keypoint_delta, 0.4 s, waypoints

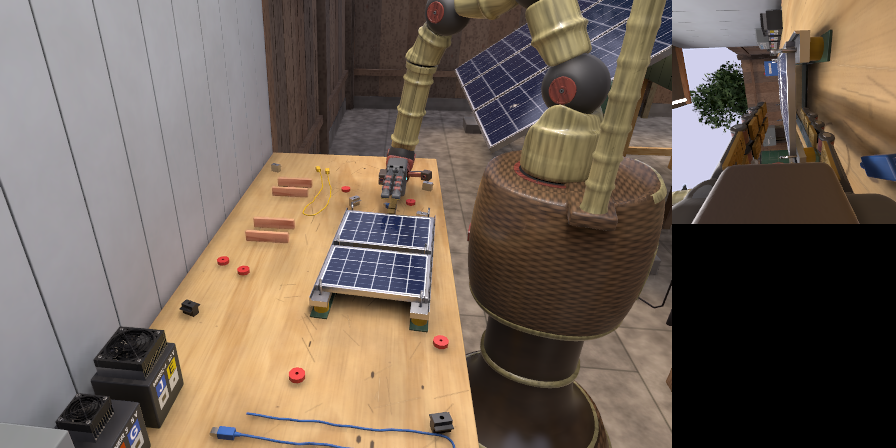R 131 522 1065, -20 9 -98, 2 100 9, 55. Base. Camera 584, 0 47 88, 100 1 0

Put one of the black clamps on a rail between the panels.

R499442466470518506474508512 B500501500
